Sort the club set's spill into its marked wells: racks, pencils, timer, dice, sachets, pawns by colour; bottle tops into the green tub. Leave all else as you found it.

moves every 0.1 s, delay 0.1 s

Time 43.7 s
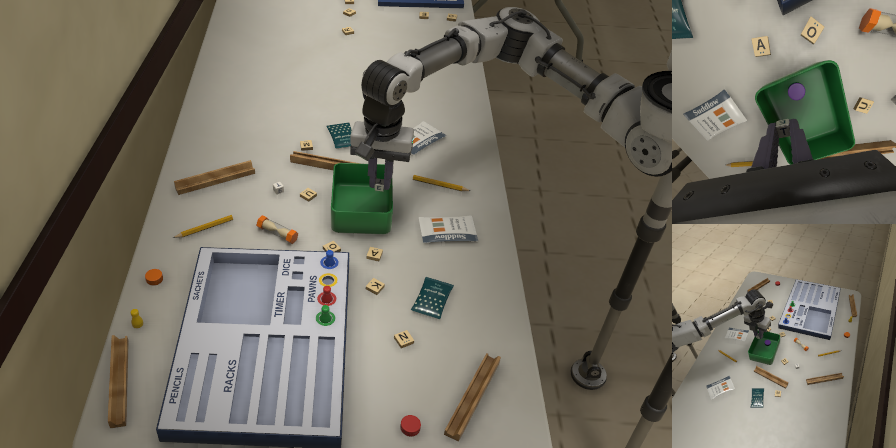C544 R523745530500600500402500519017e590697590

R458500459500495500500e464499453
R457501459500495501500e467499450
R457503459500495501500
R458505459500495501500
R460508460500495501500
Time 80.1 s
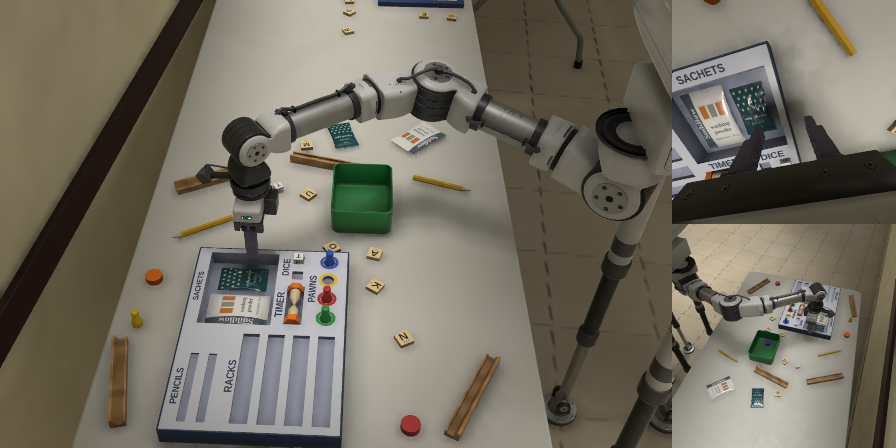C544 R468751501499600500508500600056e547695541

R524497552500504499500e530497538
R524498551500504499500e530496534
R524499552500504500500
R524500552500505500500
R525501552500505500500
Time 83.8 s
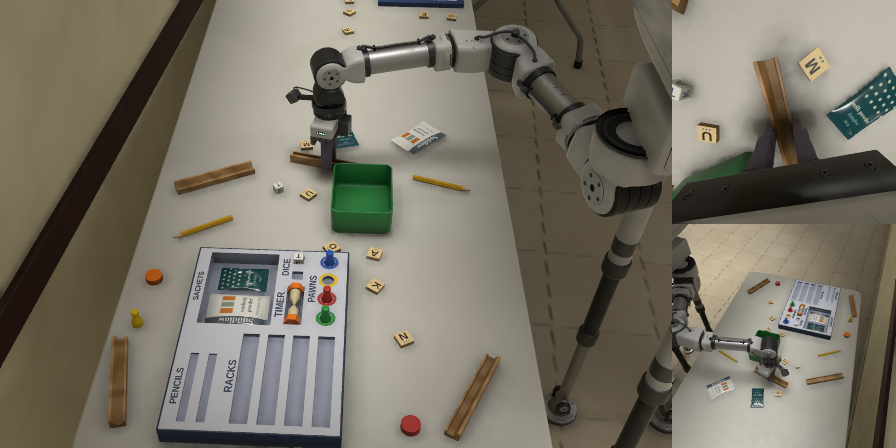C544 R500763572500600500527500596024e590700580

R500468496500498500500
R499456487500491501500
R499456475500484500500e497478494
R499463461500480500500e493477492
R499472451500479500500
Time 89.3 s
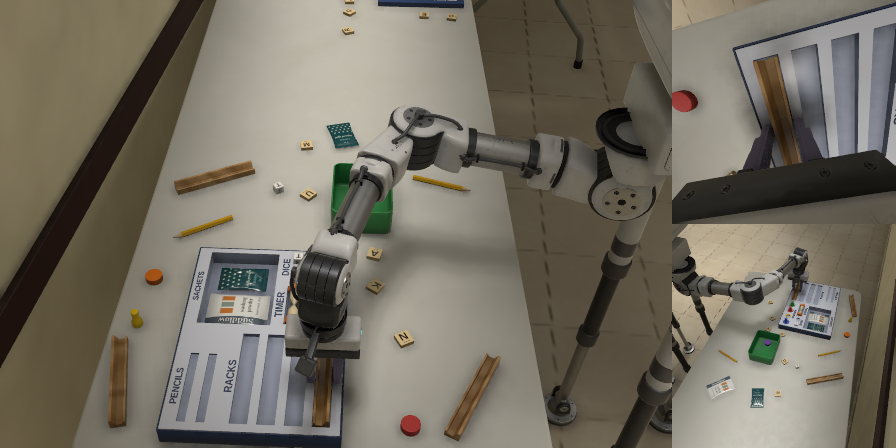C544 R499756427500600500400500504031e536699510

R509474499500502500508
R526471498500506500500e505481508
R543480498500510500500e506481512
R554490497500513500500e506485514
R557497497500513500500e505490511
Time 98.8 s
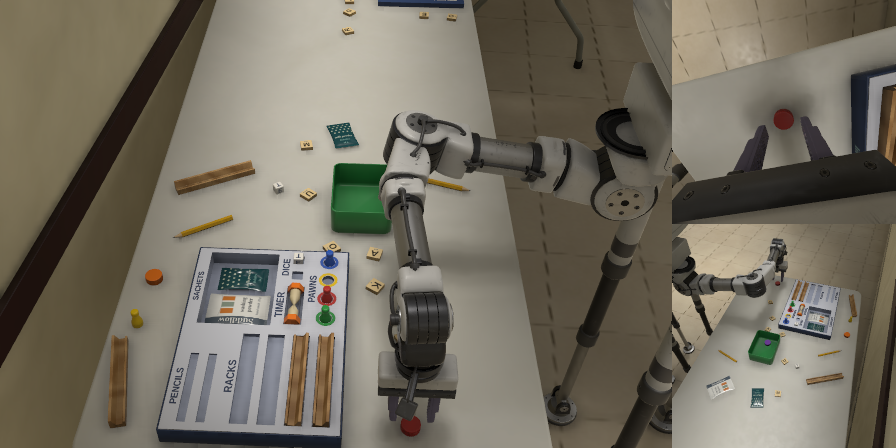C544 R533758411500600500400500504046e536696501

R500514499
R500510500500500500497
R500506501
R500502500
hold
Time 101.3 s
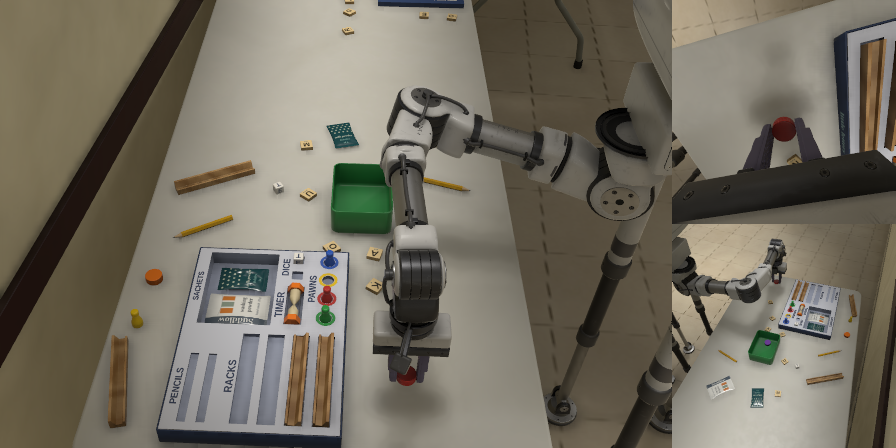C544 R531749426500600500400500504030e538692515

R494491556e519498552
R494493557e522499550
R494494556e525501550
R493495556e526503545
R493495556e529503544
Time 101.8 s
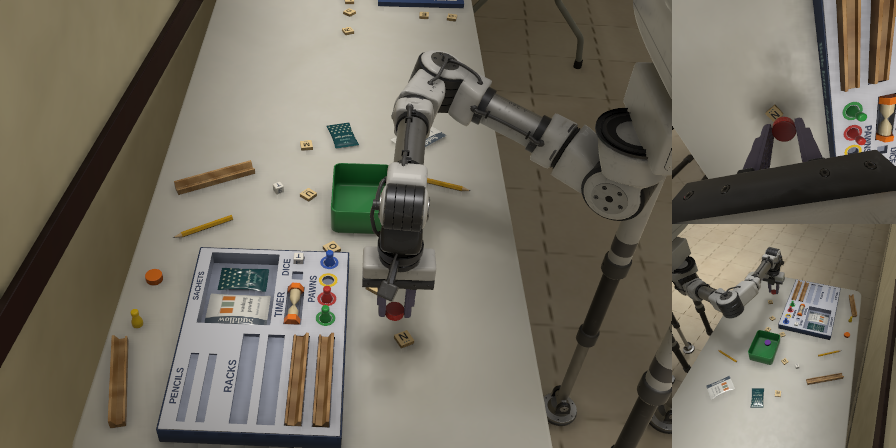C544 R528745455500600500400500504030e548691541

R494496557e531504541
R493497557e533505539
R493497556e534507537
R493497556e534507533
R494498556e535506530
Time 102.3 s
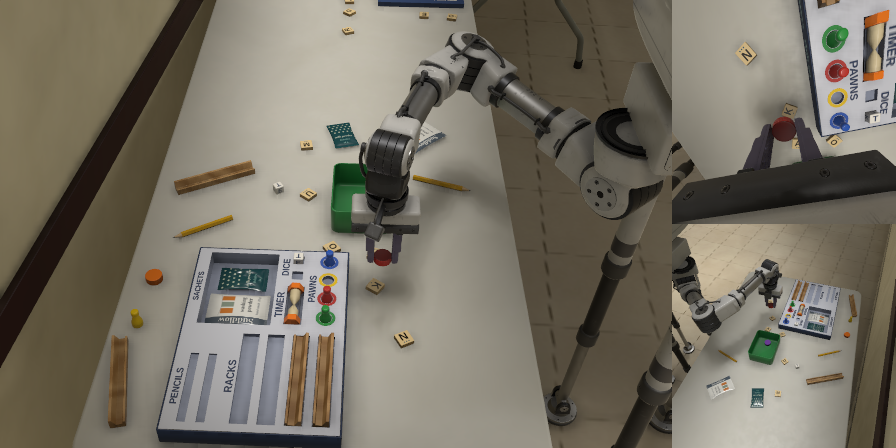C544 R524743484500600500400500504030e564693562

R494499557e535506527
R494499557e535505524
R493500556e532506520
R493501556e531507518
R493502556e528508515
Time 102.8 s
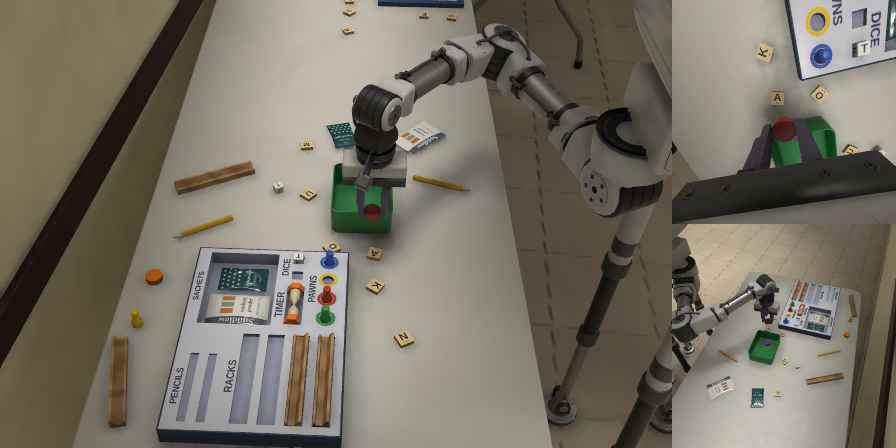C544 R520743513500600500400500504030e582697576

R494503555500500500500e527507513
R495506550e522508510
R496510536e515509507
R497513521e508508504
R498509509
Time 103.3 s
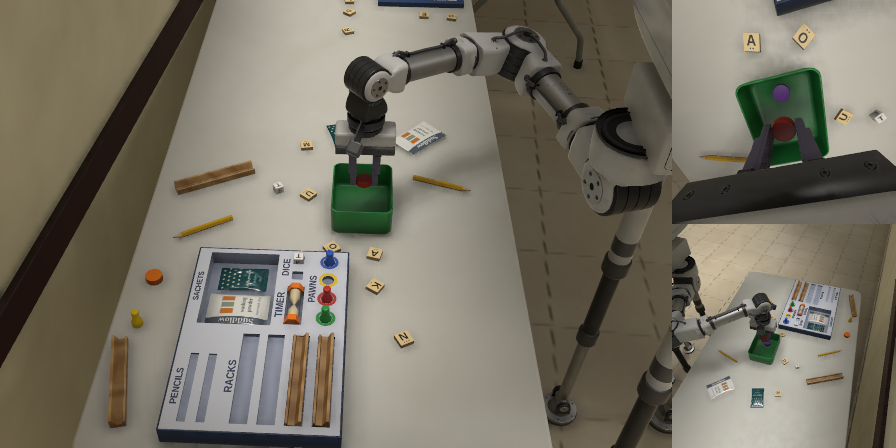C544 R517746536500600500400500504030e594701582

R500504502
hold
R500500499
hold
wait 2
R500512500
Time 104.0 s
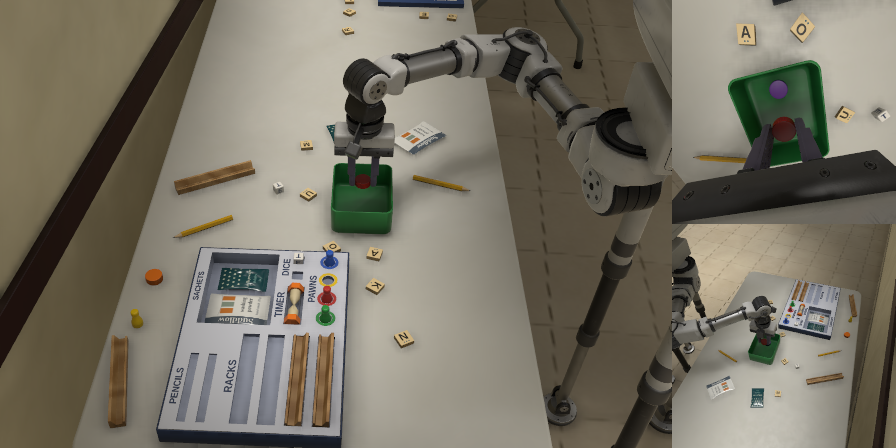C544 R517748537500600500400500504030e595702582

R500525501
R499532501
R500529500e501512501
R500523499
R500517500
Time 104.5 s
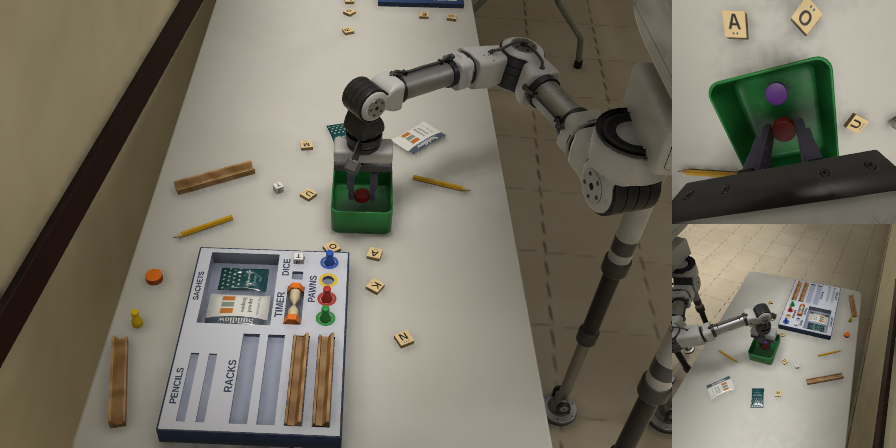C544 R517758537500600500400500504030e595708583

R500510500
R500506500
hold
hold
hold
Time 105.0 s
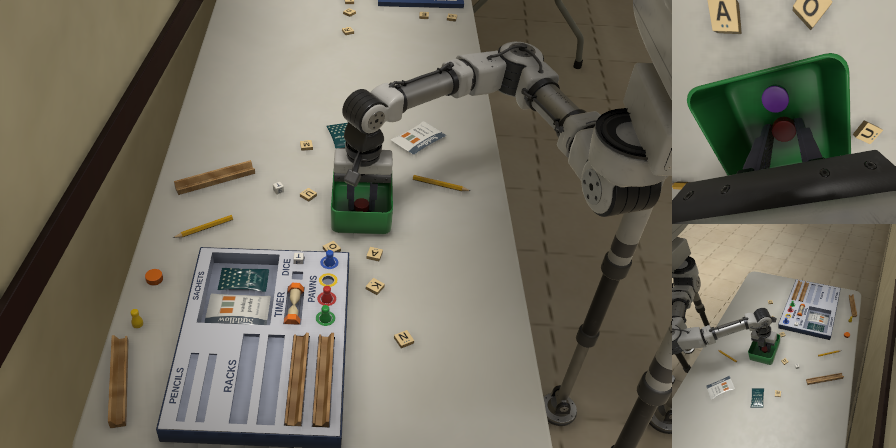C544 R517764537500600500400500504030e595710583

R500500500500500500507
hold
hold
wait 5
R500484500
R500468500
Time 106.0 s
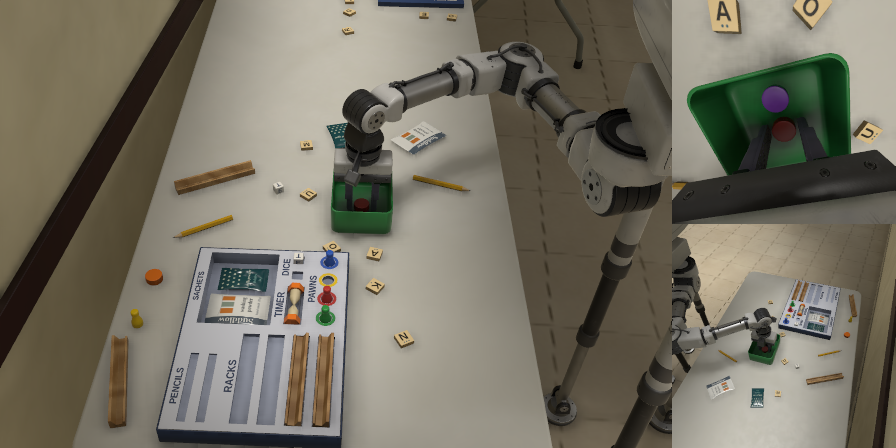C544 R517764537500600500400500504037e595710583

R501453502500502500500e499476498
R503449506500504500540e505470499
R511454519500510500540
R520467533500515500540e532475505
R526483545500518500540e543476506
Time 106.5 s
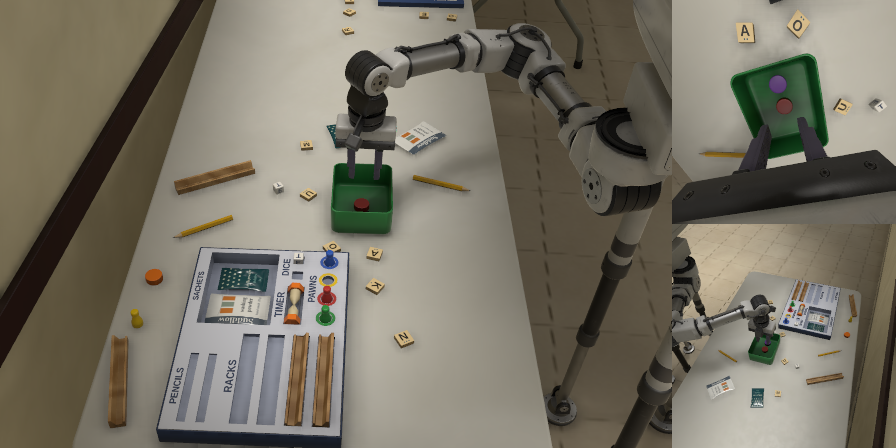C544 R518743540499600500401499510037e598699583

R528494549500518500540e546485506
R530503550500518500540e545498506
R530508550500518500540e542507505
R529511549500519500500e539507503
R529513549500519499500e536507501
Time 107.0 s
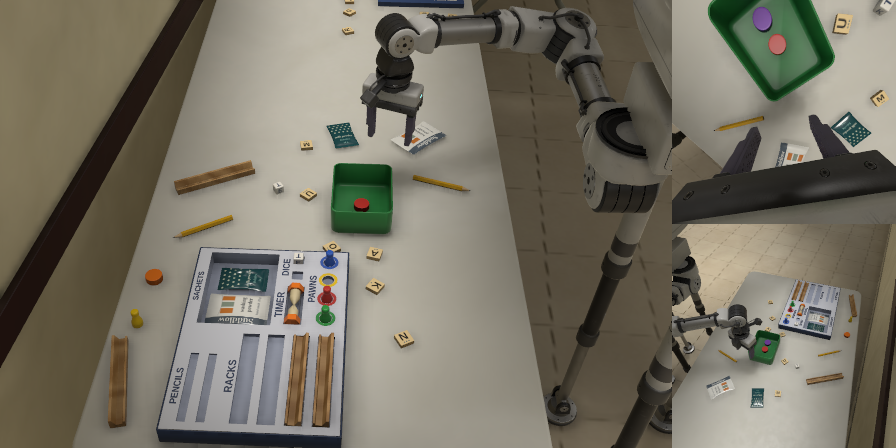C544 R532739565499600500409499541074e620694586

R529516549500518499500e533508500
R528518547500518500500e531510499
R526522544501517500500e527513499
R523525539501516500500e521514499
R515525527500511500500e515511499
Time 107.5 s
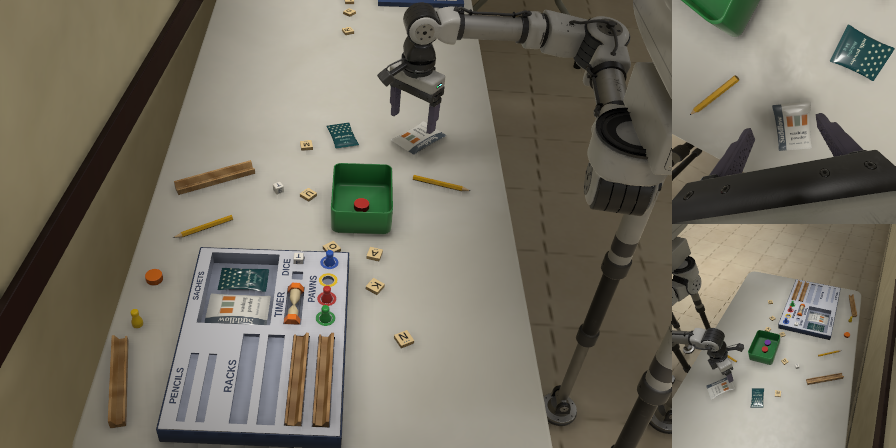C544 R546748589500600500426500568086e637699586

R508522514500505500500
R503514504
R501505501
hold
hold
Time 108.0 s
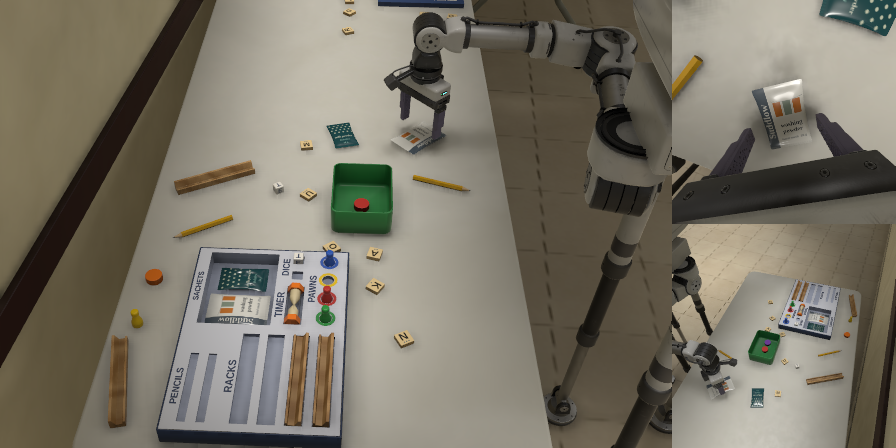C544 R550757597500600500433500575086e641704586

hold
R500509500
R499518501500501500492
R499521500
R500517500
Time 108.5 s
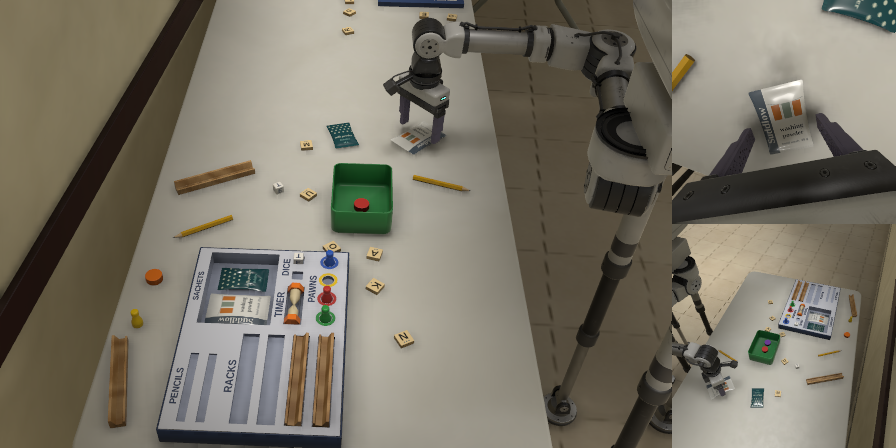C544 R550761597500600500434500575085e641706586

R500511500
R500506500
hold
R500501500
hold
R500501500500500500488
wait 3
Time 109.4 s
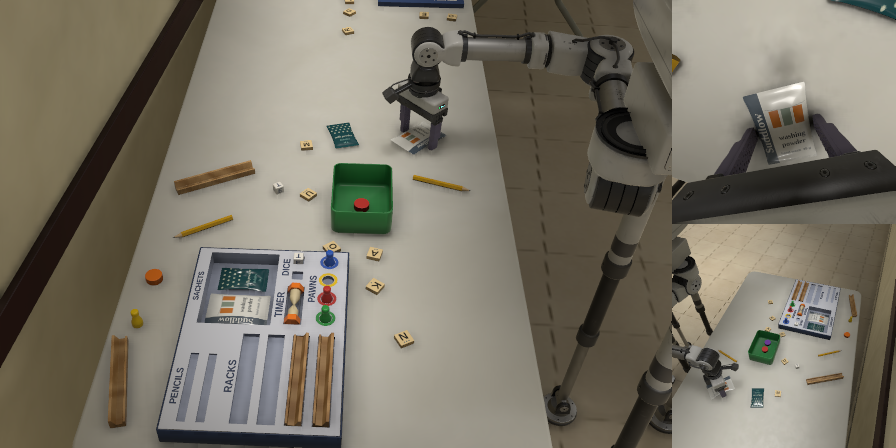C544 R550765597500600500434500575078e641709587

hold
hold
R500501500500500500497
hold
hold
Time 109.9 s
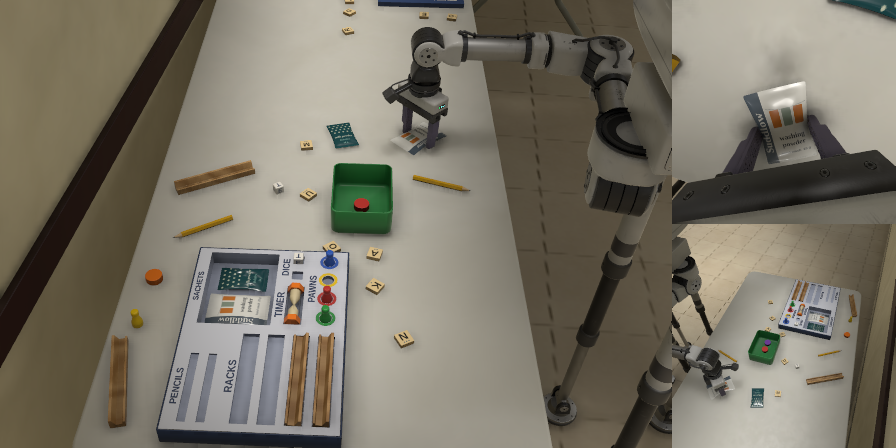C544 R550765597500600500434500575063e641709587

R500486500500500500497
R498472498e499482499
R491461488500502500500
R483461476500505500500
R475469465500507500500
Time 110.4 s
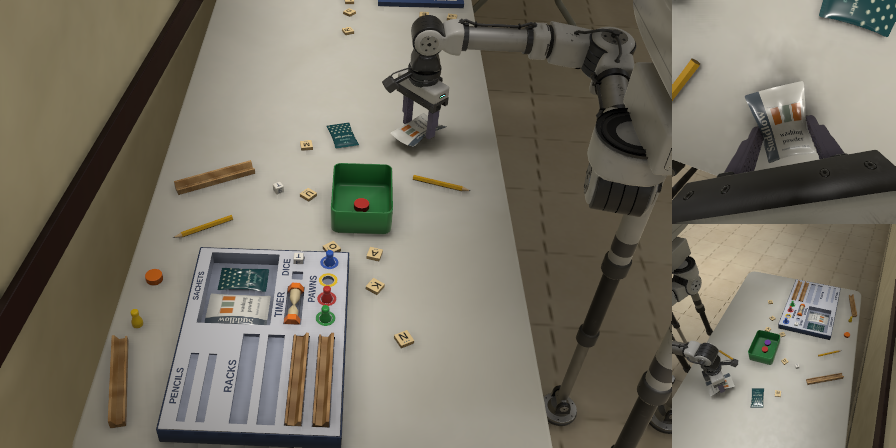C544 R549756595500600500435500576061e640703586

R471479460500508500500e471484501
R468487456500508500503e466485500
R467490455500508500500e463487499
R467493454499508500500e461491498
R467494454499508500500
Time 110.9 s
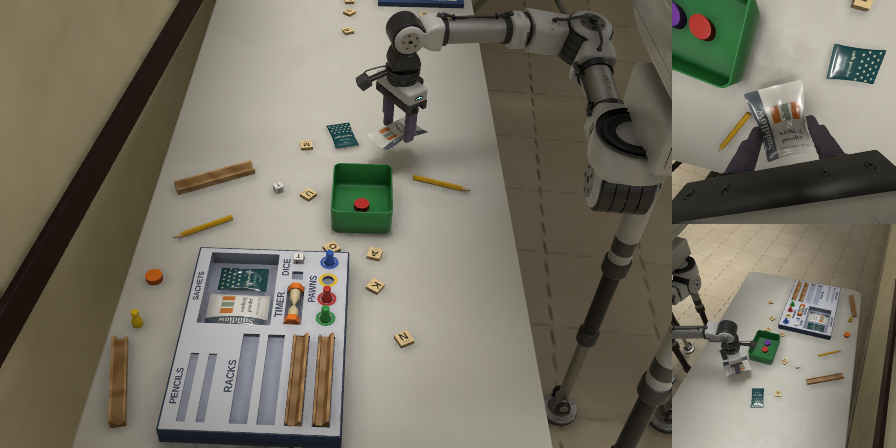C544 R535745575500600501445499584061e625695586

R468496454500508500500
R467496454500508500497
R467497455500508500500e456492489
R467498454500508501496e457492487
R467498454500508501500e457491484
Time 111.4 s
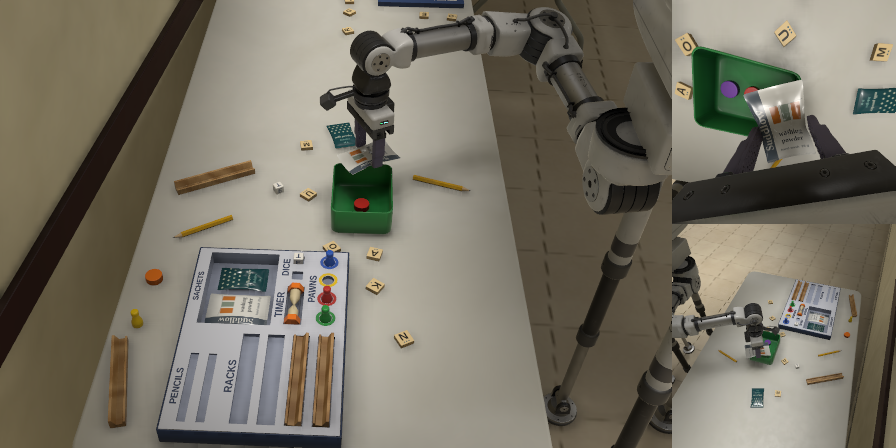C544 R518743551500600500458500591061e603692583

R467499454499508500500e456494482
R467499454499508500500
R467500454500508500500
R467500455500508501503
R467500455500508501500e459497471
